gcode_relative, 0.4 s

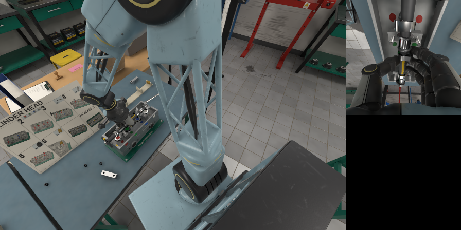R 493 76 146, 7 -23 -97, 95 30 0, 15, tips 0 -20 175, 30 22 178, 0 18 178, -30 17 177. Base. Camera 0 158 779, 48 -37 -79, -61 -79 0

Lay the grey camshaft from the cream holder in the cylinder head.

G91 G1 X-0.1 Y1.1 Z-5.5 A0.5 B-0.6 C0.5 S0.1
